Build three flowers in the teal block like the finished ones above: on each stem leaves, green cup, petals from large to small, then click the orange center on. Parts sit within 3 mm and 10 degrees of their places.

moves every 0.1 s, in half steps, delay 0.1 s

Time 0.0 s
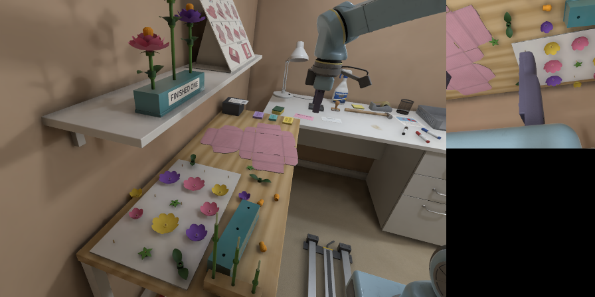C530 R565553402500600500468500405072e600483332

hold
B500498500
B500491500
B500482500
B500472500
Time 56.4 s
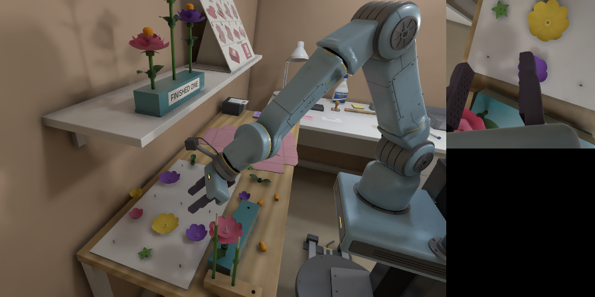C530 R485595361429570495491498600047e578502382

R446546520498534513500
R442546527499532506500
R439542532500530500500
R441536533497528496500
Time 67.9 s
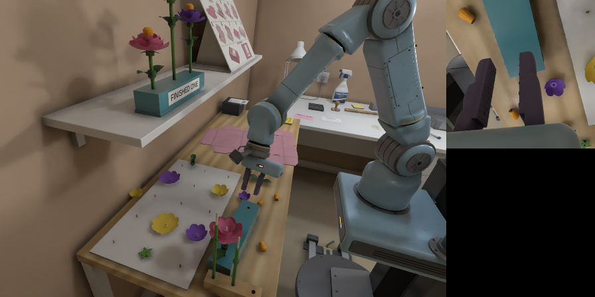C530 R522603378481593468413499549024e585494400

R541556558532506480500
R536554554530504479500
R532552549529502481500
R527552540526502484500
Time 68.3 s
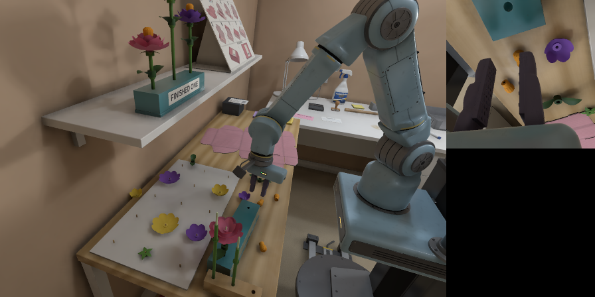C530 R530614390495599491415500552024e581497391

R522550529520502487500
R512542517512502493500
R505530509
R503518504
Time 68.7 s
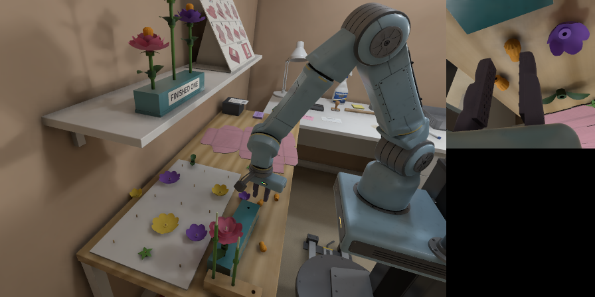C530 R534624395503600503415500553024e575504383

hold
hold
hold
R500510500
R499520502499502497500
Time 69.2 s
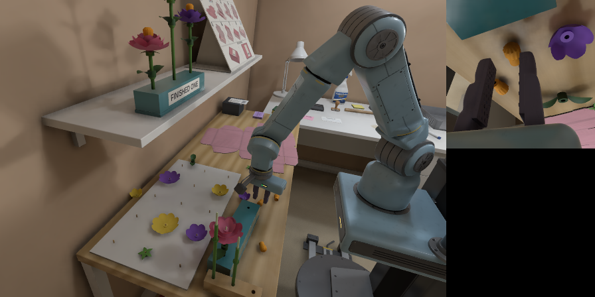C530 R535626396503600503415500553024e573505383

R501526503
R502524501500500500500
R503522499
R501516498
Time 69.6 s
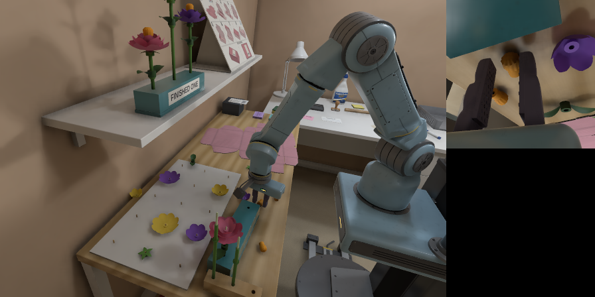C530 R535630396504600503416501554024e570508384

R503510499
R503506499
hold
hold
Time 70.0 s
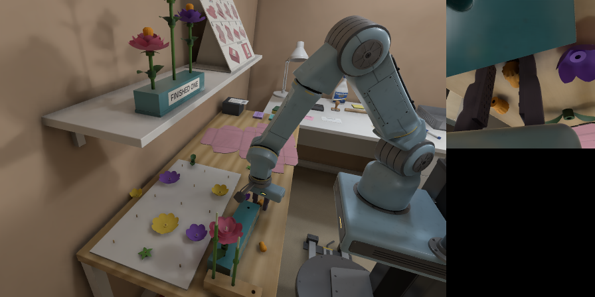C530 R535633396503600503416501554024e568510384

R502500501500500500486
hold
R500500500
hold
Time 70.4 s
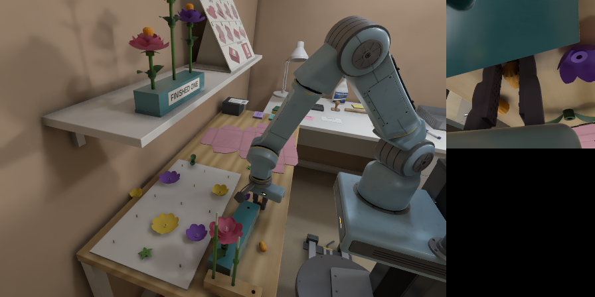C530 R535633396503600503416501554016e568510384

hold
R500500500500500500494
R500498500
R500484500
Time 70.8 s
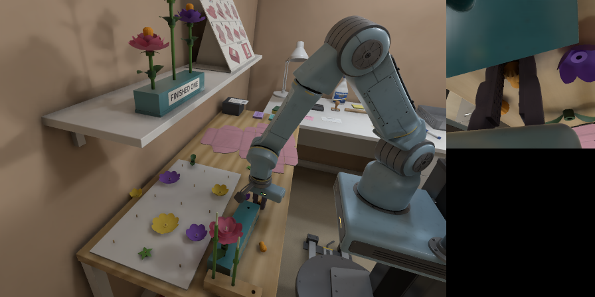C530 R535633396503600503416501554015e568510384

R500472500
R500480500
R501494498
hold
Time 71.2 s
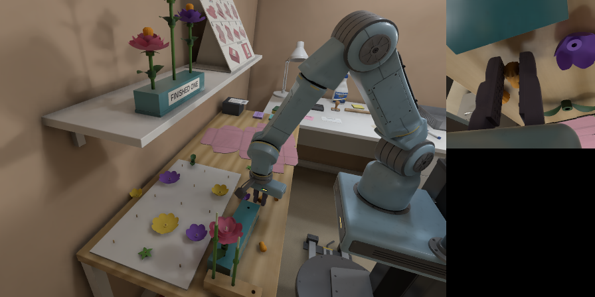C530 R535629396503600503416501554015e571507383

R500500500
hold
hold
R500490500
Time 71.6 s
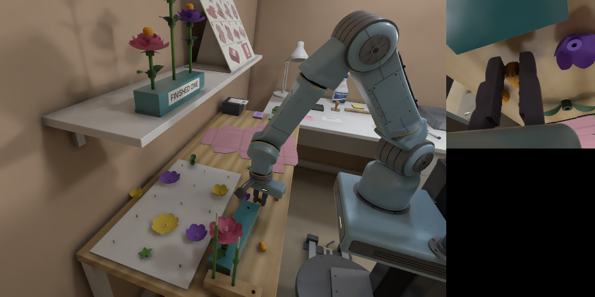C530 R535629396503600503416501554015e571507383

R500476496497500501500
R497456487493500505500
R493440479487500509500
R490426466478500514500
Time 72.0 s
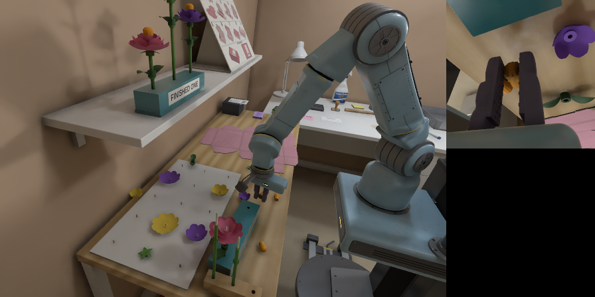C530 R535622394501600500416501554015e575504384

R487418454471500517500
R483412449470500521500
R478412445467500522500
R476420450468500520500
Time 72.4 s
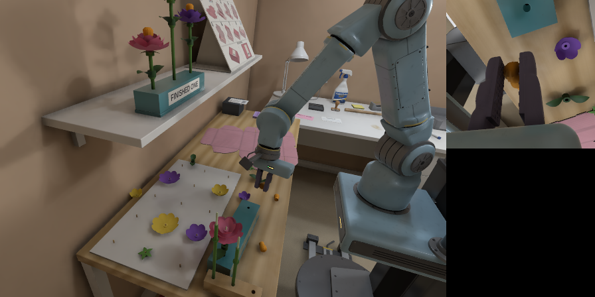C530 R532604384487597479416500554015e588493393

R473426455468502520500
R471436459467502522500
R472448462467502522500
R470458461469502523500
